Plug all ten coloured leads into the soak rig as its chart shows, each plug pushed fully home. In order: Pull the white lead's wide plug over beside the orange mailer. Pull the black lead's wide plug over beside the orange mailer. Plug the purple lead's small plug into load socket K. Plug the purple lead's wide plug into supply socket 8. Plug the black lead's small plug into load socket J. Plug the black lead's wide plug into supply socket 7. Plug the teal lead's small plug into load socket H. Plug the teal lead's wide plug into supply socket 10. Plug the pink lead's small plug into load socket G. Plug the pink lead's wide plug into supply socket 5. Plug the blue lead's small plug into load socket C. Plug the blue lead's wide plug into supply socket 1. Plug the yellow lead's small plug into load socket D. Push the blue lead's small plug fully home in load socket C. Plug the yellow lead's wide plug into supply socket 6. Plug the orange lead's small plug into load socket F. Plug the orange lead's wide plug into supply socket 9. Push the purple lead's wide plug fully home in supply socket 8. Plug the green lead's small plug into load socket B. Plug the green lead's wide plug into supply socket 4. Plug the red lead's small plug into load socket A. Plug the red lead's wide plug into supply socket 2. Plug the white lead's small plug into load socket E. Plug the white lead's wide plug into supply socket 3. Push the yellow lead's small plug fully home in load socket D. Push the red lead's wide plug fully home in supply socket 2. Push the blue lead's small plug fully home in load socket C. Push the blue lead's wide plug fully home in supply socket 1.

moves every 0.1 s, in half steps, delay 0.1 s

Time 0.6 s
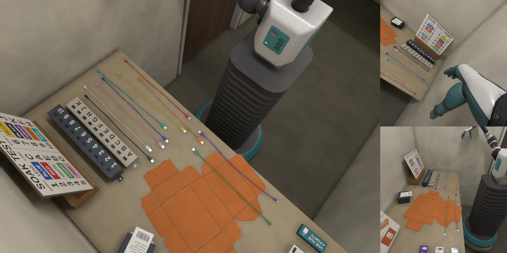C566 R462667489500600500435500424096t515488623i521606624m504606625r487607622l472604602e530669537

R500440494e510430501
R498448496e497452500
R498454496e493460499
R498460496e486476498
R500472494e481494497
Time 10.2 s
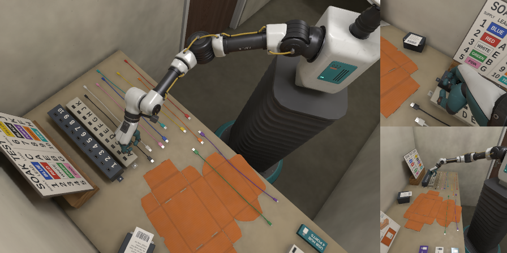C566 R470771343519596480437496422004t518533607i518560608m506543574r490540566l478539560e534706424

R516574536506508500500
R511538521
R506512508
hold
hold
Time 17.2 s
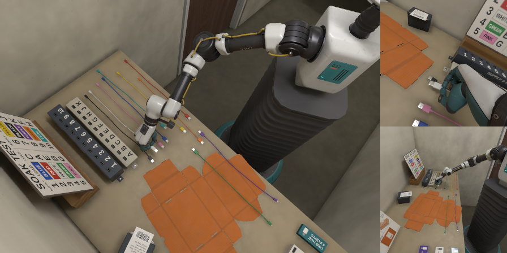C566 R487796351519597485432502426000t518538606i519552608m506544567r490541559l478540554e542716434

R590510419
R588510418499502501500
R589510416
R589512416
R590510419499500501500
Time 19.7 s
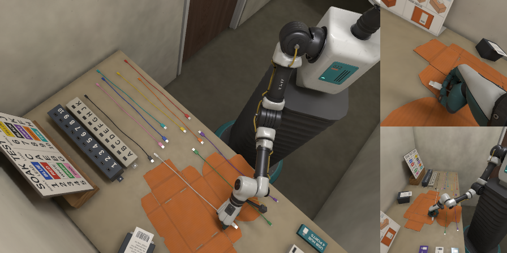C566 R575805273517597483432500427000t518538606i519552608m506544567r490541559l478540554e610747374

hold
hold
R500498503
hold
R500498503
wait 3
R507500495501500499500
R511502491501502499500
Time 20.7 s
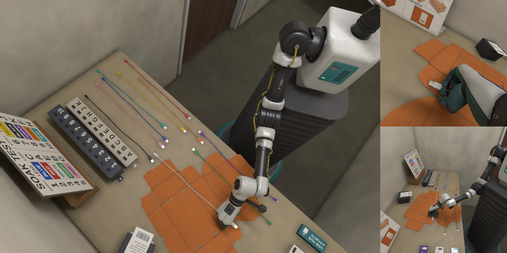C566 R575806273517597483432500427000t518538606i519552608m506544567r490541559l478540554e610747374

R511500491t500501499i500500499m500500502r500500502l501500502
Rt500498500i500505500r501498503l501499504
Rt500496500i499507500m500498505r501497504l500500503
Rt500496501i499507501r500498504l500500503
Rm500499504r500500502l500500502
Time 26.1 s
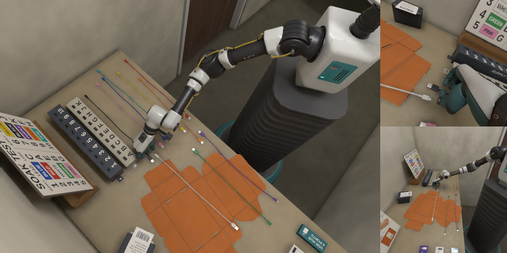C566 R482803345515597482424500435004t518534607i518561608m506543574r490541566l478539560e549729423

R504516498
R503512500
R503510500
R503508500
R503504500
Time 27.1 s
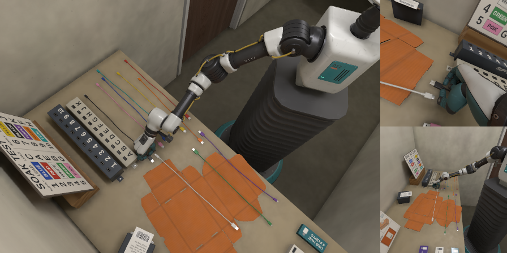C566 R483807345515597482423500436003t518534606i518560608m506543574r490541566l478539560e551731419

hold
Rt500498500
Rt500500499i500498499
Rt500502498i500496498m500500498r500500498l501501498
Rt500505498i501494498m500500497r500500497
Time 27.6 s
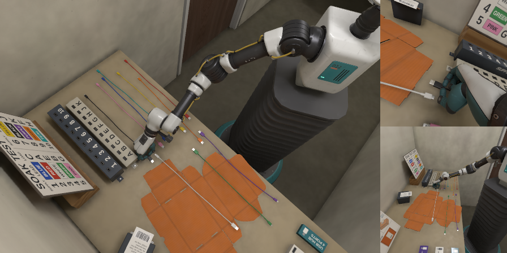C566 R483808345515597482423500436000t518536605i519555607m506543574r490541566l478539560e551731419

R504494501i501495498m500500497l501501497
R504488501t500502500i500498500m500500497r500500497
R504480501t500503499i500498499m500500497r500500497l500500498
R503474500t500503499m500500497l500500498
R503464500t500501500i500499500m500500497r500500497l500500498
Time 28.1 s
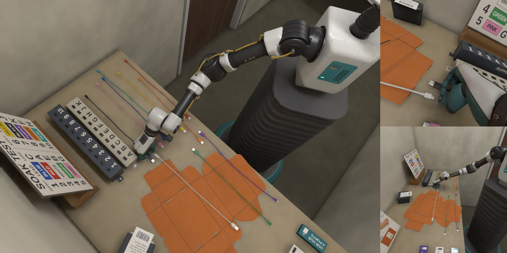C566 R483806345515597482423500436000t518538605i519553607m507543569r490541561l479540556e550731421

R503456500r499501498l500501498
R503446503t500502500m500501499
R503442500i500498499
R503448500
R504460498
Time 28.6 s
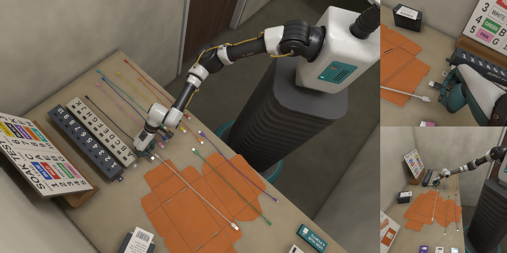C566 R483796345515597482423500436000t518538606i519553607m507544566r490541559l478541554e547725427

hold
hold
R503496500
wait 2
R523504478500498500500
R543514453500494500500
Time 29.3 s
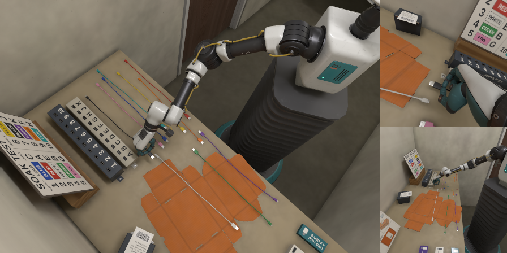C566 R483792345515597482423500436000t518538606i519553607m507544566r490541559l478541554e544722430

R566520425500492500500
R572518412499490501500
R579516404499490501500
R580514406500492500500
R583514405500494500500
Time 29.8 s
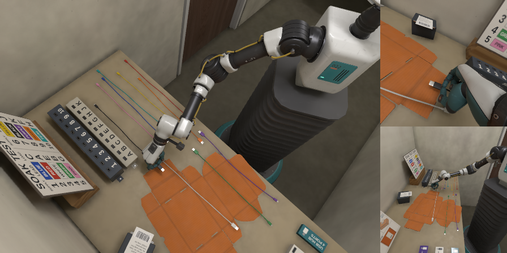C566 R496797329516597482427500431000t518538606i519553607m507544566r490541559l478541554e553734419

R585510407500496500500
R589508408500496500500
R589504411
R589502411499498501500
R588498409499498501500
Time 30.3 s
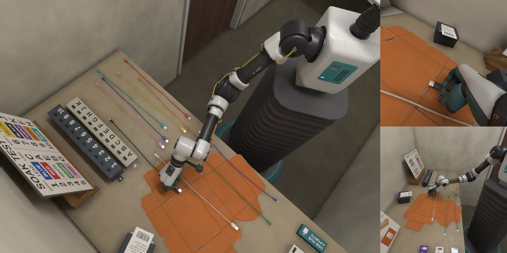C566 R516800308518597483430500429000t518538606i519553607m507544566r490541559l478541554e568744401

R588500409
R588500409
R592502411
R591502412
R589504416
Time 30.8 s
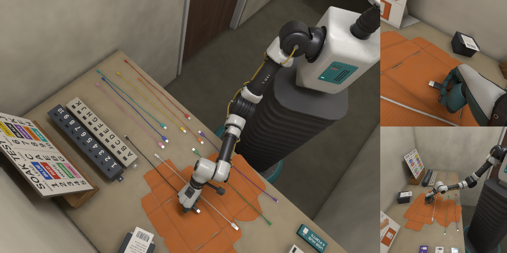C566 R536801286517597483430500428000t518538606i519553607m507544566r490541559l478541554e584746382

R587506422
R580510430
R569516439500498500500
R557516452
R545512465
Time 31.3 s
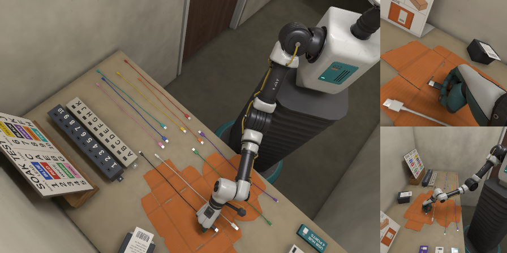C566 R555804268517597483431500428000t518538606i519553607m507544566r490541559l478541554e596740366

R530506482
R515500492499498501500
hold
hold
hold
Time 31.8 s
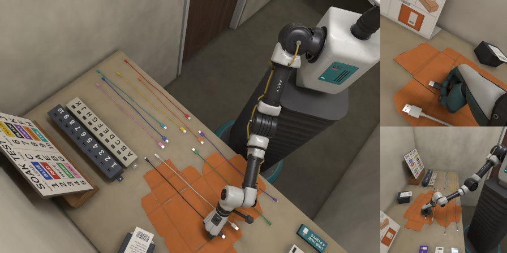C566 R561806263517597483432500427000t518538606i519553607m507544566r490541559l478541554e599736361

hold
hold
hold
R500496503
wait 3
R503500503500502500500
R504502501501502499500
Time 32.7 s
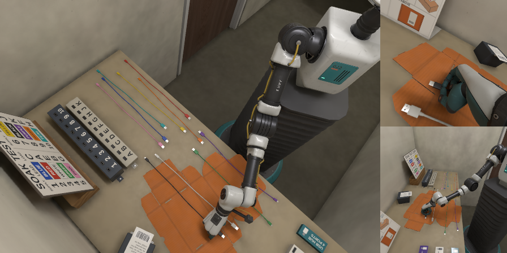C566 R561806264517597483432499427000t518538606i519553607m507544566r490541559l478541554e599737361

Rt500500499i500500499m500500502r500500502l501500501
Rt500498500i500504500m500499505l500500502
Rt500496501i499507501m500500504r500499506l501498504
Rt500496501m499501504
Rm500500502r500499504l500498503
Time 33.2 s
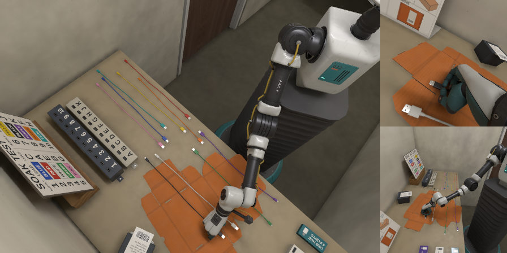C566 R561806263518597484431500427000t518537606i519556607m507543570r490541562l478540556e599736360

Rm500500502r500500502l500500502
Rm500500502
R501494501m500500502
R501486501
R501476501
R503464503
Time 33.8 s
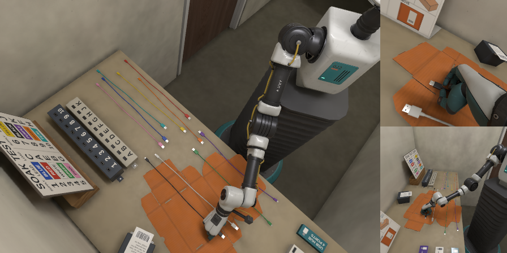C566 R561806264518597484431501427003t518534607i518560608m506544574r490540566l479539559e599736360

R503456503
R501464501
R501482501
hold
hold
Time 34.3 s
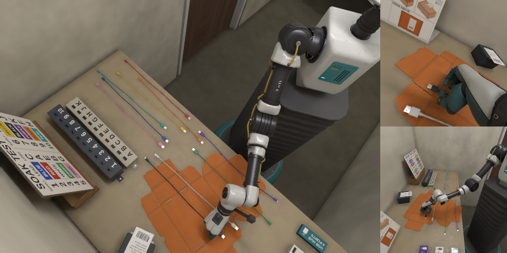C566 R561799264518597484431500427003t518534607i518560608m506544574r490540566l479539559e599738363

hold
R489472512
R477452525
R464448551497500500500
R465466577497500497500
R468486601496498496500
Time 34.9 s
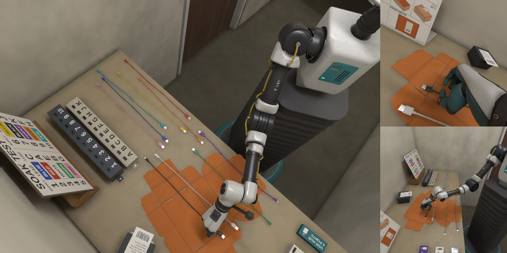C566 R557793267518597483431500428003t518534607i518560608m506544574r490540566l479539559e598741367

R478500610495494493500
R491504614494490495500
R501500612496486496500
R515492603496484496500
R523486594498484496500
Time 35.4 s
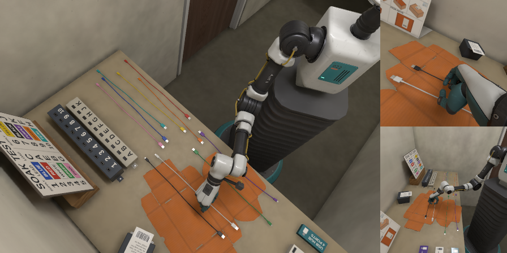C566 R552793292522596480435499424003t518534607i518560608m506544574r490540566l479539559e591752393

R528484577498484496500
R527484562498486496500
R519490536500490497500
hold
hold
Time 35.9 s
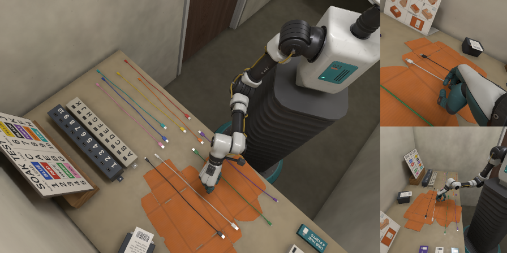C566 R558790309526595481444499417003t518534607i518560608m506544574r490540566l479539559e587753413

hold
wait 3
R501498499
hold
hold
hold
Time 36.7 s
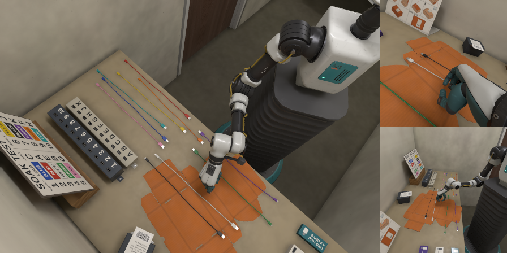C566 R558790309527595482444500417003t518534607i518560608m506544574r490540566l479539559e587753413

B500502500
B499510500
B498520500
B496531501
B495541501
B494550501
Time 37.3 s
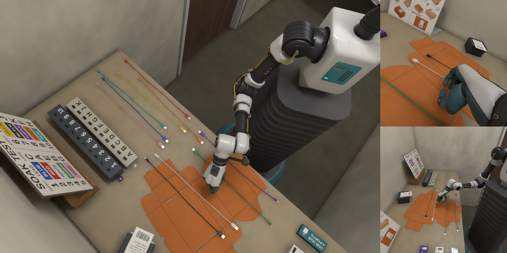C566 R564790308527594482444500417003t518534607i518560608m506544574r490540566l479539559e595754412

B494556501
B493561501
B493561501
B493563501
B493560501
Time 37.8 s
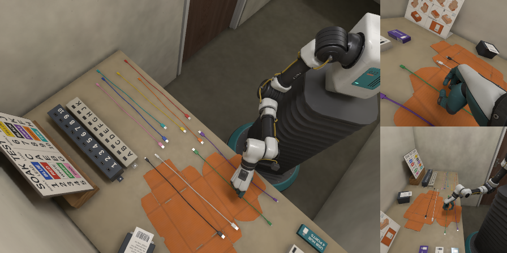C566 R594790304527595482445500417003t518534607i518560608m506544574r490540566l479539559e623753409

B494556501
B494549501
B495541501
B496532500
B498522500
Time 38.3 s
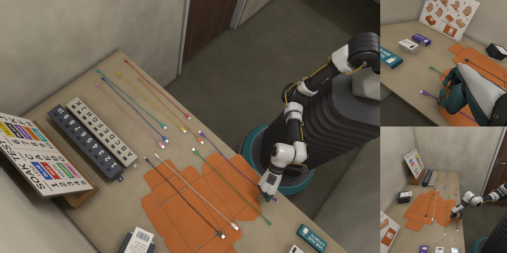C566 R622790301527595482445500416003t518534607i518560608m506544574r490540566l479539559e649753405

hold
hold
hold
hold
hold
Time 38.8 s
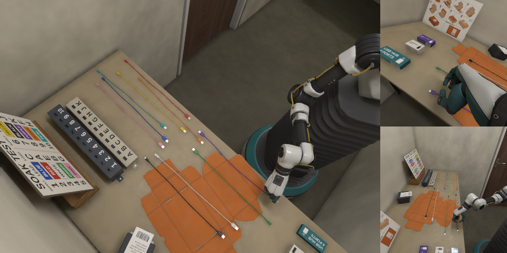C566 R626790300527595482445500416003t518534607i518560608m506544574r490540566l479539559e655753405

hold
hold
hold
hold
R500520497
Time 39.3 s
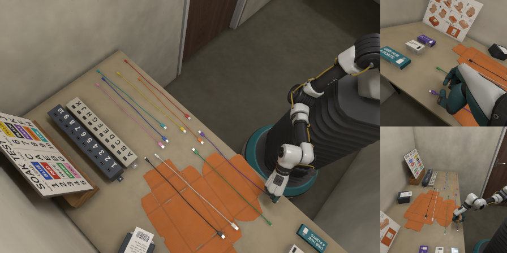C566 R627790300527595482445500416003t518534607i518560608m506544574r490540566l479539559e655753405

R500540494
R503554494500502500500
R501548496
R503532497
hold
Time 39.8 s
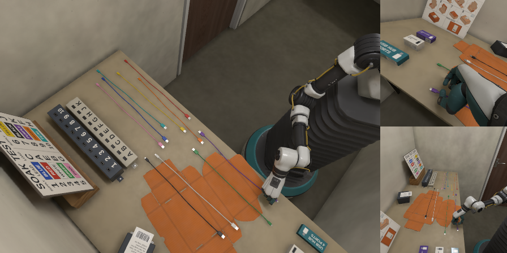C566 R626799300527595482444500417003t518534607i518560608m506544574r490540566l479539559e657754403

hold
hold
R504506501500502500500
R507514501
R510520501500504500500
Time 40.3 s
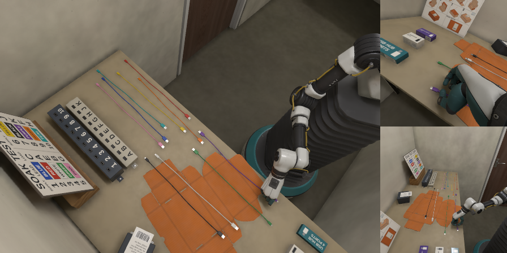C566 R627801299527595482444500417003t518534607i518560608m506544574r490540566l479539559e658754403

R508518500
R506518500
R503518500
R501514499
R501510499
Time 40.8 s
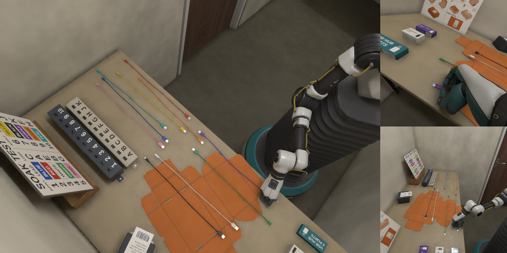C566 R628806299527595481443500418003t518534607i518560608m506544574r490540566l479539559e660755402

R503508500
R503504500
R501504501
hold
Rt500504500i501495500
hold
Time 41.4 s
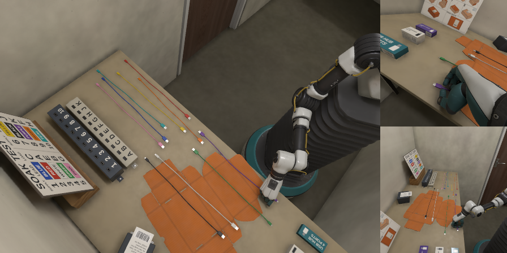C566 R628807299526594481443499418003t518534606i518560608m506544574r490540566l479539559e661755402

hold
Rt499500500i500498500
Rt500500499i500498499m500500499
Rt500502498i500496497m500500497r500500497l500500498
Rt500504498i501494497l501500497
